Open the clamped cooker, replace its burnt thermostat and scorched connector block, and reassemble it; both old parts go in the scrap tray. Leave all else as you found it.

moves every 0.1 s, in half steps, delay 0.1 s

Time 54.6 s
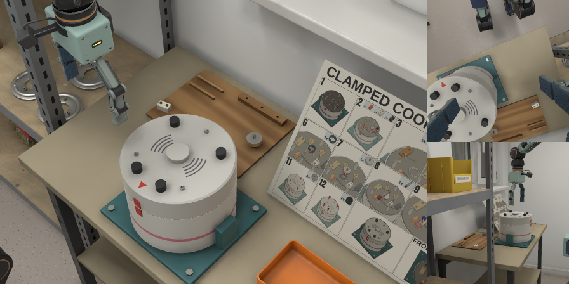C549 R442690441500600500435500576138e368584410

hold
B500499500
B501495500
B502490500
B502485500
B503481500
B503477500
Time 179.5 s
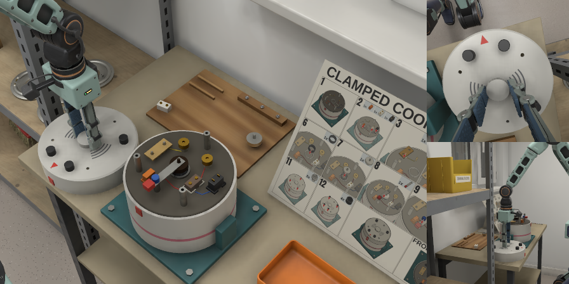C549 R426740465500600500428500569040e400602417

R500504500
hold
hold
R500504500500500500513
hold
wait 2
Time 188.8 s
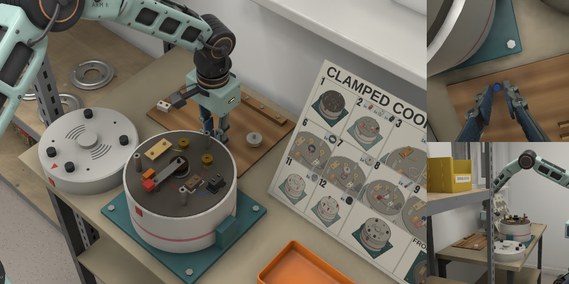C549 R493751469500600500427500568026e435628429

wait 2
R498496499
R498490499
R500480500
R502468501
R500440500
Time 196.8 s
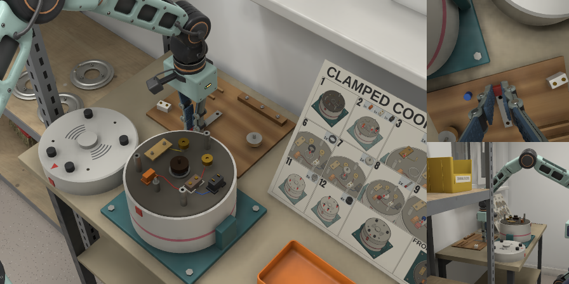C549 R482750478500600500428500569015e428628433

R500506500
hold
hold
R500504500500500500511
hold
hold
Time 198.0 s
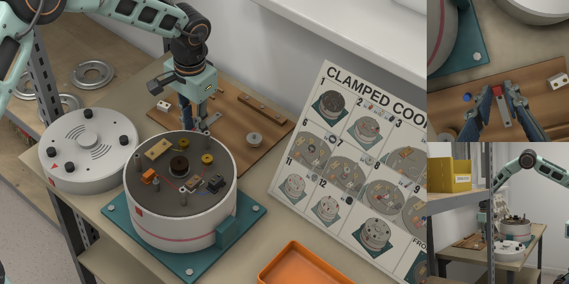C549 R482751478500600500428500569026e429628433

R500464500
R499438496
R498412489500500500516
R497400473
R496402463e472440458
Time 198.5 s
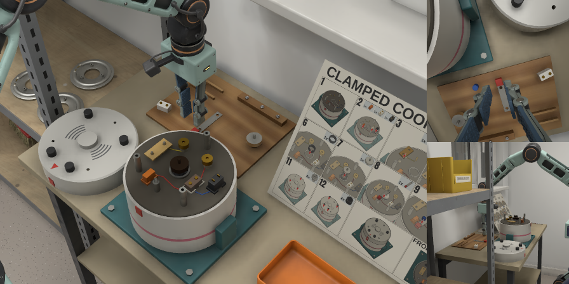C549 R481734476500600501428500569029e426620428

R497406454
R496412446
R495420430
R491434416
R490456407498498499500
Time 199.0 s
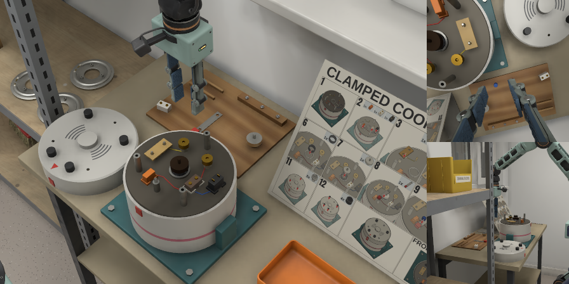C549 R480710460500600501428499569042e419603414

R491476399
R490492395
R491502399
R493510417
R494516439
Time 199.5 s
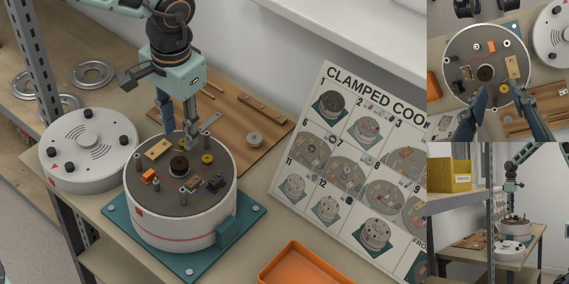C549 R477706433501600501427500568042e413591395

R497514465
R500508489
hold
hold
hold
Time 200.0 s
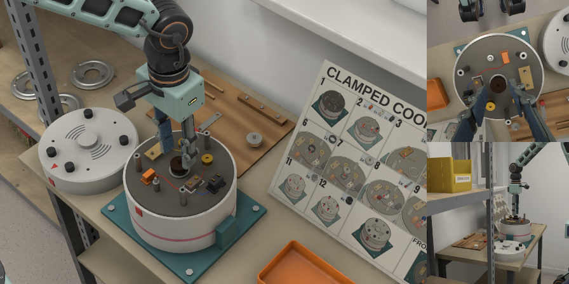C549 R477709427500600500427500568042e413589391

R501506503
R501514503
R501518503
R500520500
R500522500
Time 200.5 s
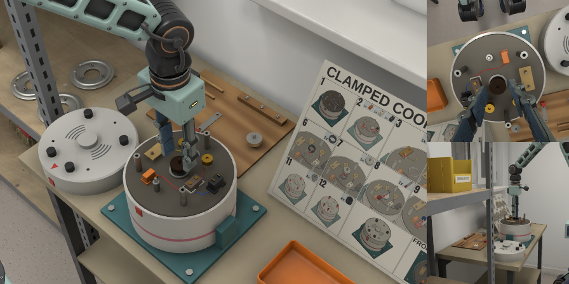C549 R477712427500600500427500569042e414590393

R500520500
hold
R500502500
R500500500500500500460
R500500500500500500460
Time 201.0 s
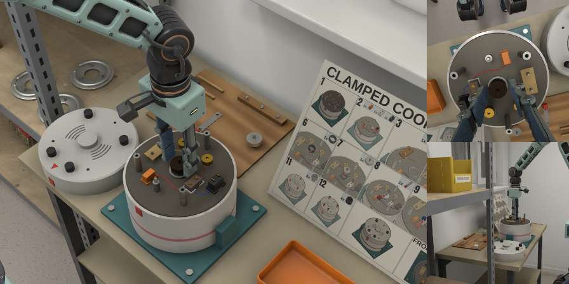C549 R477715427500600500427500568042e415591395

R500500500500500500460
hold
hold
hold
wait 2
R500488500
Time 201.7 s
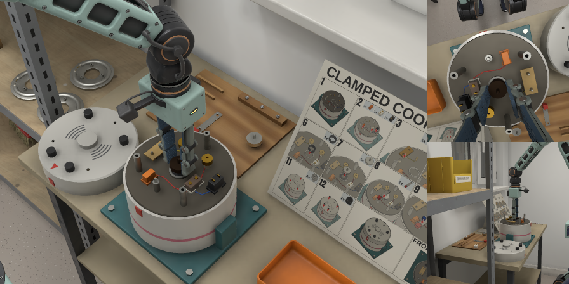C549 R477715427500600500427500568032e415591395

R500476500
R500462500
R506454496
R528452474e495492483
R554460449
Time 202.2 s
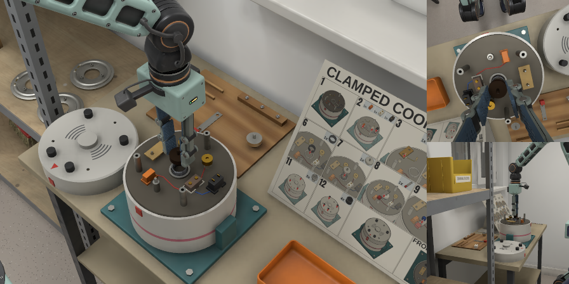C549 R477707427500600500427500568032e413589391

R570480434
R577500427
R580520424
R575536427
R570550434
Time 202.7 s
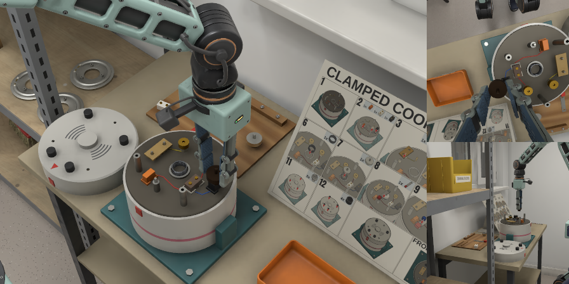C549 R496704409500600500427499568032e422591390

R566562439
R562572444
R558574444e571546510
R555574447
R551574452
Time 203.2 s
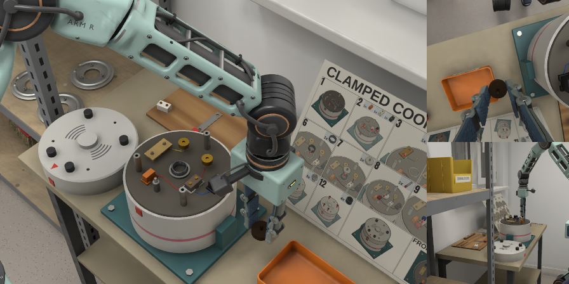C549 R514721392499600500427499568032e442602393

R541566462
R528552474
R513532488
R503514497
R500502500
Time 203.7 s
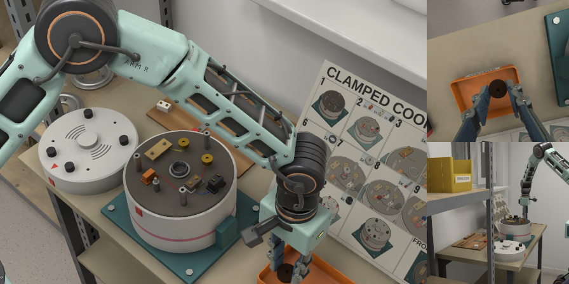C549 R524737383500600500427500568032e456612392

R500500500
hold
hold
R500516500
R503532499
R503542499
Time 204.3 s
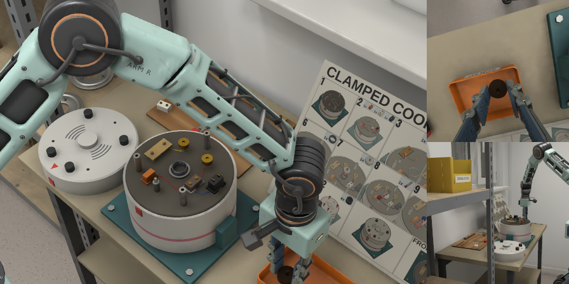C549 R524740383500600500427500569032e456613392

R500540500
R500530500
R500518500
R499508502
hold
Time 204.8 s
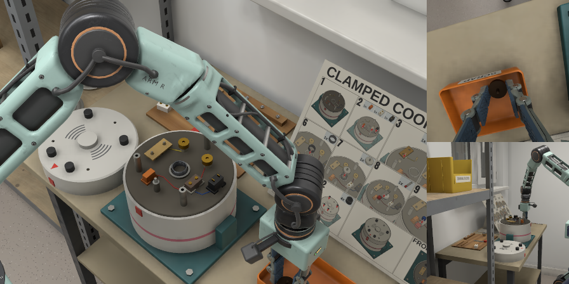C549 R524748383500600500427500569032e460618392

hold
hold
R500504500
hold
R500506500
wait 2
R500506500500500500510
R500506500500500500509
hold
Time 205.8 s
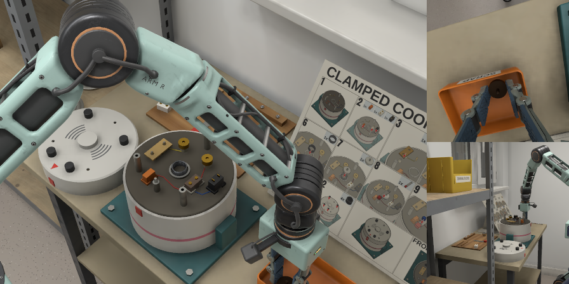C549 R524748383500600500427500569032e461618392

hold
hold
hold
R500496500
R500490500
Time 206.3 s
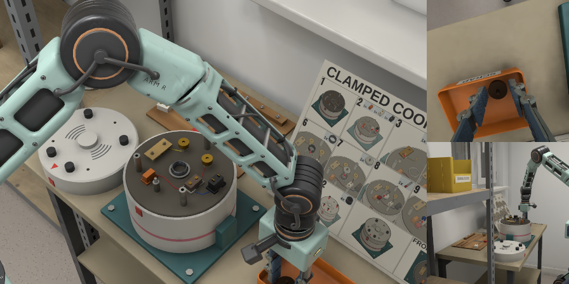C549 R524749383500600500427500569042e461618392

R498480499
R497470501500500500483
R485446512e467470510
R472426524
R460418535
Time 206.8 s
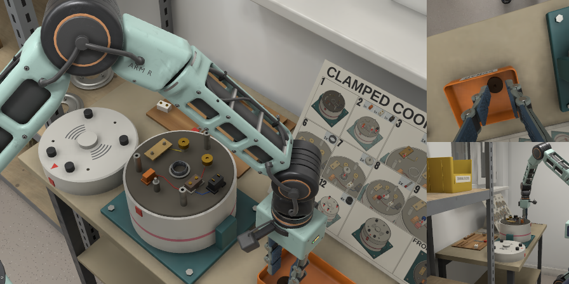C549 R522739385501600500427500568026e456614393

R453418538
R449418543
R448422545
R445428546
R442434551
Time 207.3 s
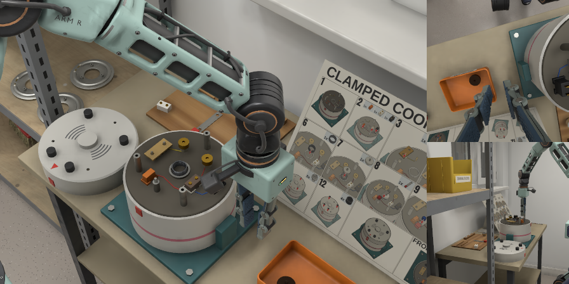C549 R508717396501600500427501569025e437599393

R436448556
R430462560
R425484563
R427504563e460490505
R447528549
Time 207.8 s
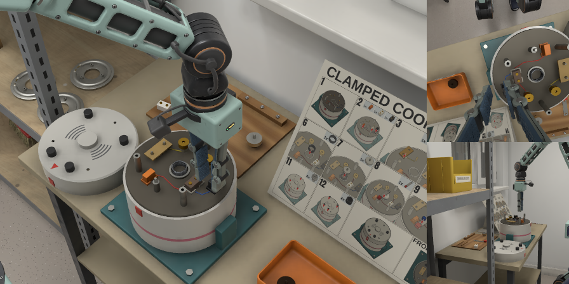C549 R489706412501600500427501569025e419590389

R467544529
R487534512
R497514503
hold
hold
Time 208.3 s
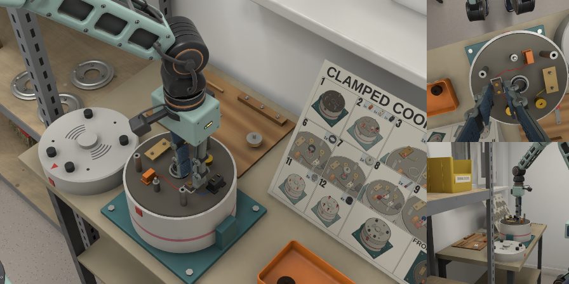C549 R483713418500600500427500569025e417591393

hold
R502506501
R502514501
R500520500
R500520500
R500512500
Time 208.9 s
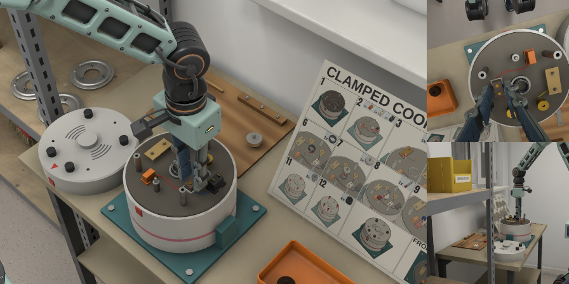C549 R483716418500600500427500569025e418592394

hold
hold
R500500500500500500475
hold
hold
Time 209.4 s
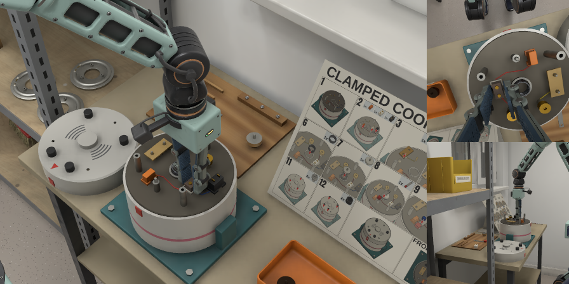C549 R483718418500600500427500568022e419592395

hold
hold
hold
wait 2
R500490500
R500478500
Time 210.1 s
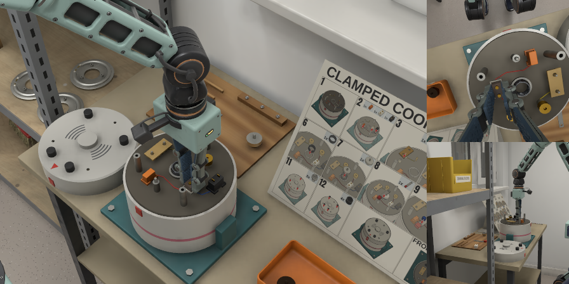C549 R483718418500600500427500568016e419592395

R501466498
R503458497
R521452488
R545452475
R568474463
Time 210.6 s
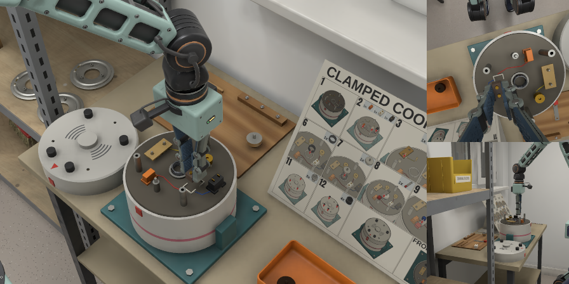C549 R485708417501600500427500568016e416590391

R582504455
R584530453
R582546455
R577558457
R572566460e571548521
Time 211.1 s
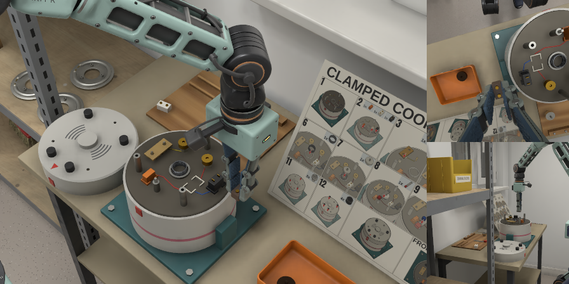C549 R506710405499600500427500568016e431596394

R568570463
R566570464
R563570465
R556566469
R542558477
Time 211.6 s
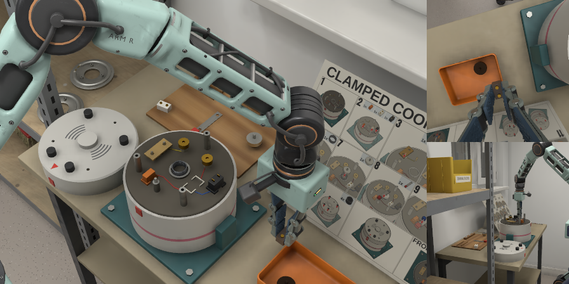C549 R524729395499600500427500568016e451611397

R529546485
R515528493
hold
R500500500
hold
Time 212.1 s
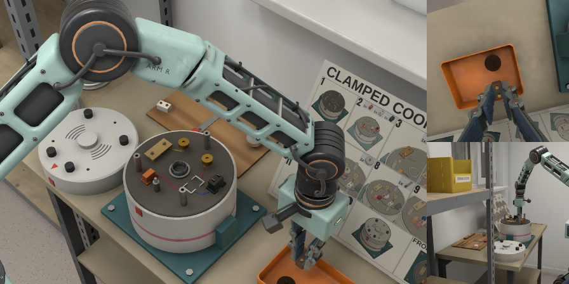C549 R532739391500600500427500568016e460619396

hold
R499510497
R499522497
R501532498
R500536500
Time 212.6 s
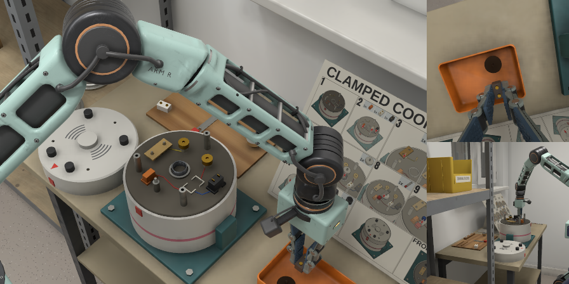C549 R531743390500600500427500568016e461620396

R500532500
R500526500
R500518500
R500512500
hold
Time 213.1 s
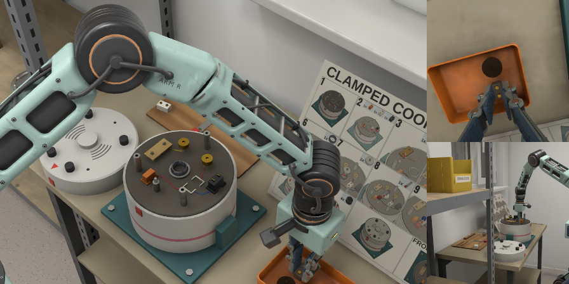C549 R531750390500600500427500569016e464624396

hold
hold
R500502500
R500504500
hold
hold
R500504500500500500510
R500504500500500500509
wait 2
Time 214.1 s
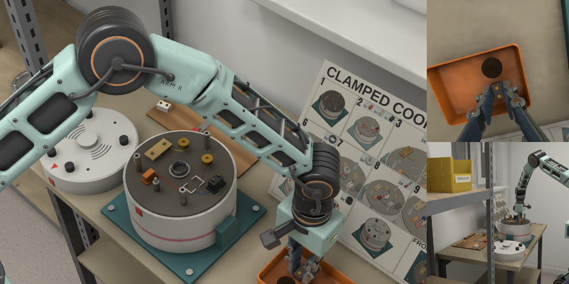C549 R531751390500600500427500568025e464625396

R500500500
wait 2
R500496500
R500488500
R500476500
R497462503500502500500
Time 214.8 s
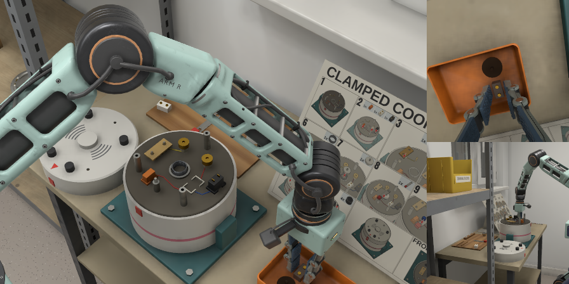C549 R531749390500600500427500568025e464624396

R486440521500512500500e467468516
R475420540500522500500e450460527
R464416559500526500500
R458424566499528502500
R455426573499528502500
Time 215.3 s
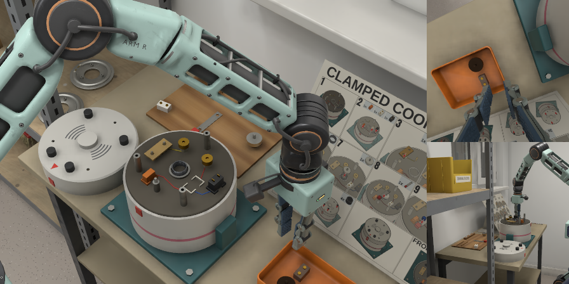C549 R525731400501600500439500579025e453614400

R452428574499526502500
R453432573499526502500
R452436576499528502500
R450446580500526500500
R447454585500526500500e445486525
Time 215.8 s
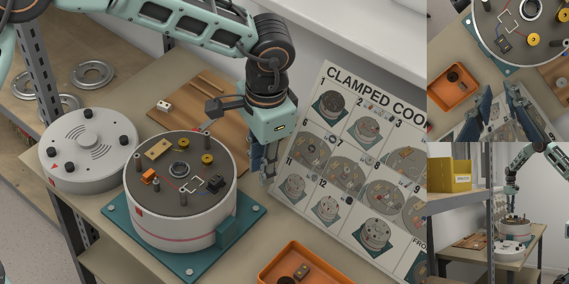C549 R512712421501600500462500593025e436605406

R443470590500526500500e451496531
R441484594501526503500e455502531
R441496594501528503500
R441506594500528500500
R442518592500526500500
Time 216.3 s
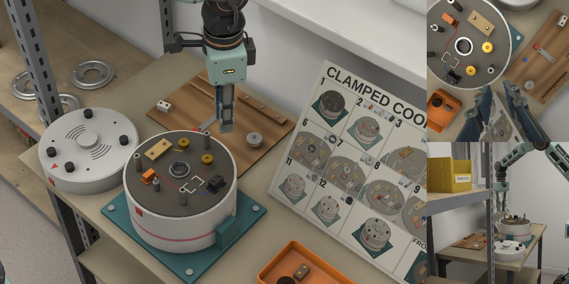C549 R496706446500600500487500599025e422604414

R441530594502526501500
R445542589502526501500
R448552581500526500500
R450562580500528500500e474546550
R451566578502528501500e476550549
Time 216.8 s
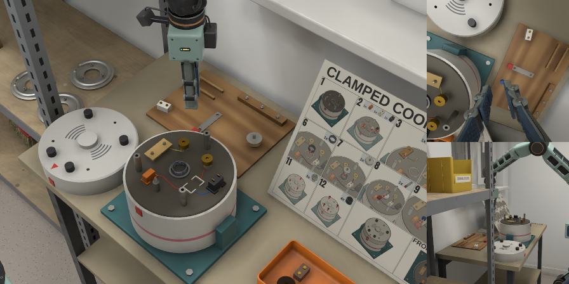C549 R481717470500600499512501599025e414611425

R452568576502526501500e478552545
R453566573502526501500
R453566573503526499500
R456566569503526499500
R465560556502526501500
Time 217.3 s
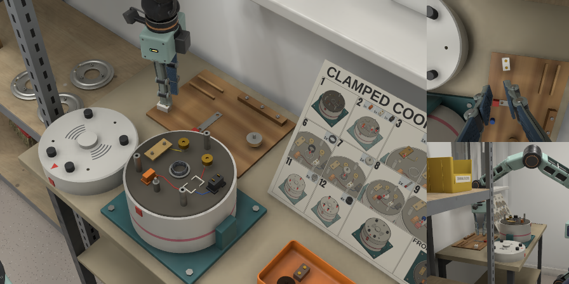C549 R468735491500600499537501593025e408627438

R476550538502524501500
R486532521502514501500
R495512507
R503504499501502498500
hold
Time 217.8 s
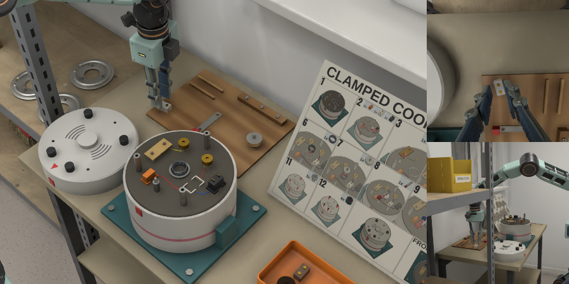C549 R463745498500600500550500587025e407637443

R500500500500500500500
hold
hold
R502504501
R504508501
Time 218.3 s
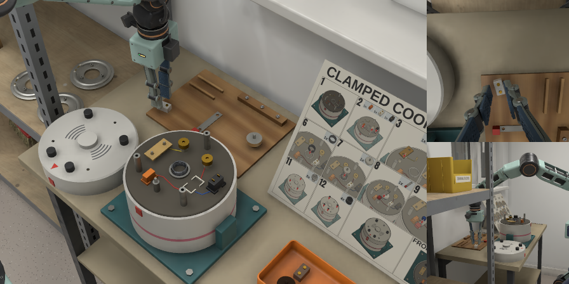C549 R463745498500600500550500587025e407637444

R504512501
R502516501
R500516500
R500514500
R500508500
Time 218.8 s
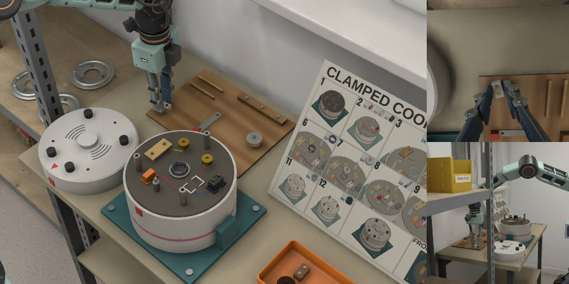C549 R464749498500600500550500587025e408639444

R500504500
hold
R500500500500500500475
hold
hold
hold
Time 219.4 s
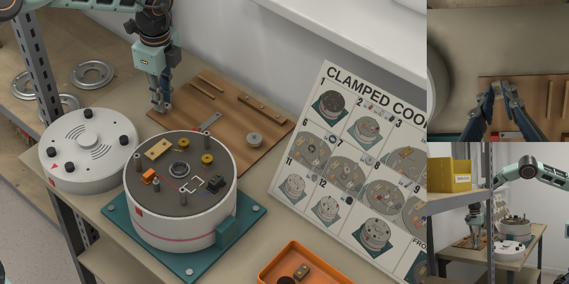C549 R464750498500600500550500587017e408640445

hold
hold
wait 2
R500494500
R501488498500498500500
R499480496500490500500
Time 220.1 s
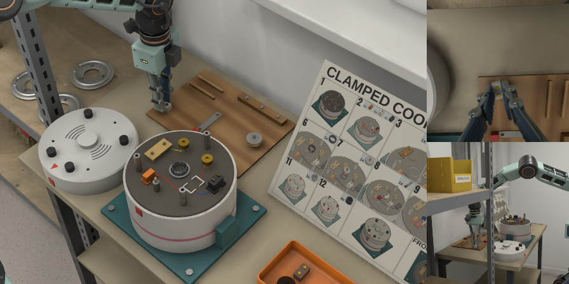C549 R464749498500600500550500587016e408639444

R501468490500480500500
R506444470500472500500e493452478
R512426449500470500500e492434468
R515422433499468502500e496426458
R518422426497468501500e500426451
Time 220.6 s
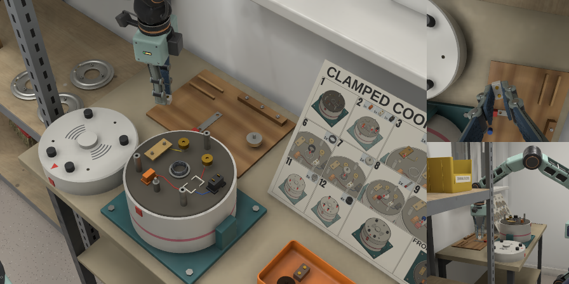C549 R466735490500600501529499596016e406628439

R518426424498468499500e503432450
R519424422498466499500
R519426422497468501500
R520428424497470501500
R518436432497468501500
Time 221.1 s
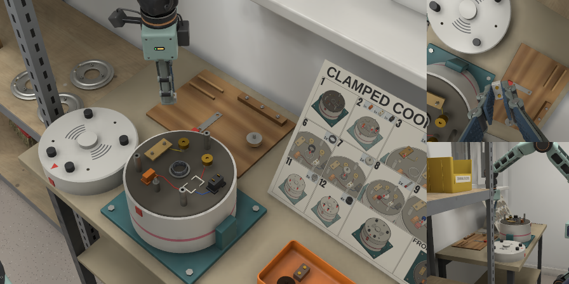C549 R471714469500600501499499600016e406608424

R516446438498466499500
R514468441498468499500
R516486436498470499500
R520494418498468499500
R525498400498468499500
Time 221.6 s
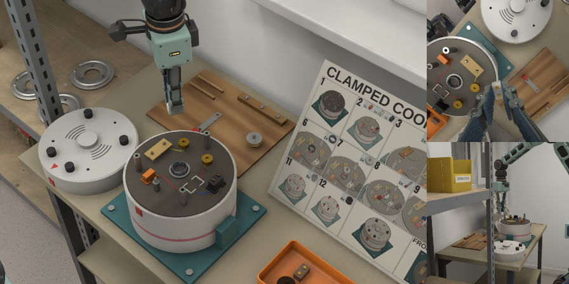C549 R475704451500600500468500595016e408597409

R525500394500468500500
R524504396499468502500e512480455
R525514400497468501500
R522528414498468499500
R513544445498466499500
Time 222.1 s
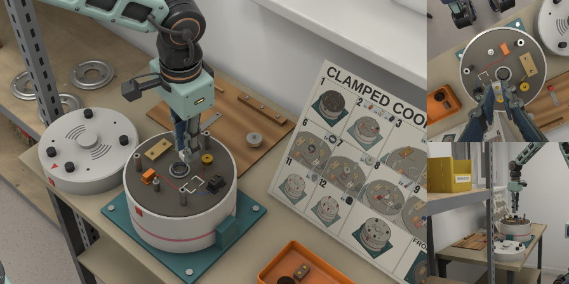C549 R482706423500600500440500580016e412591396

R505550480498470499500
R501538498498482499500
R500518500
hold
hold
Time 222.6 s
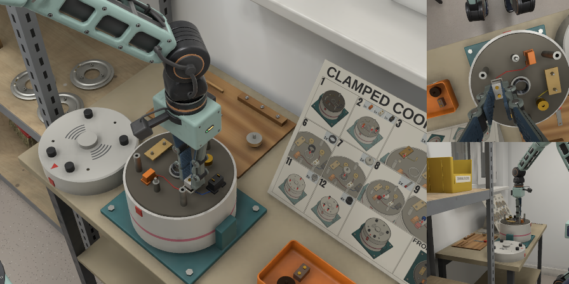C549 R483715418500600500427500569016e417592396

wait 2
R501502503
R501504503500498500500
R500508500
R500510500
R500512500
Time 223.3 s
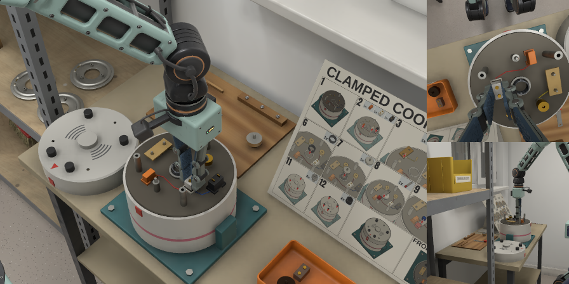C549 R483716418500600500427500568016e417592397

R500510500
R500506500
hold
hold
R500502500500500500510
R500502500500500500509
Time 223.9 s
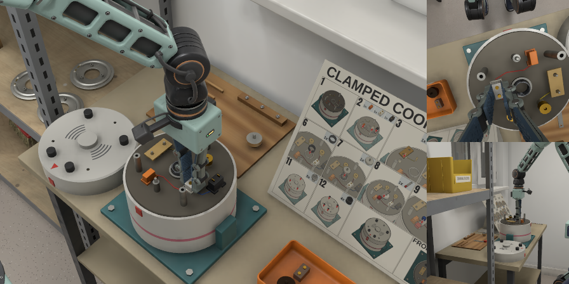C549 R483718418500600500427500568016e418593398

hold
hold
hold
hold
R500496500
R500492500
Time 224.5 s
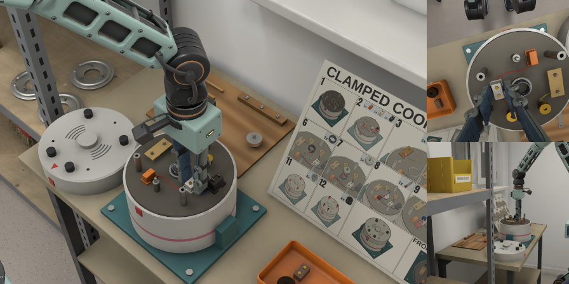C549 R483718418500600500427500568025e418593398

R500482500
R501472503
R506456513
R516448527500500500517
R532460554
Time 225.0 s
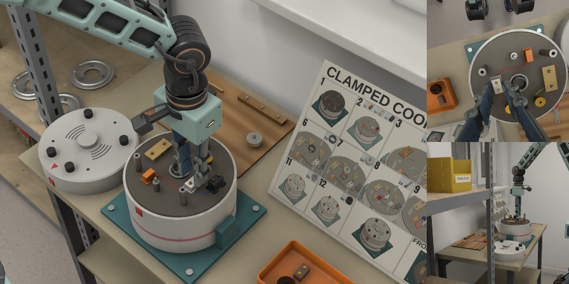C549 R484712419500600500427500568025e416591395

R547480576
R553496589e533544569
R553504589
R552516586
R550530581
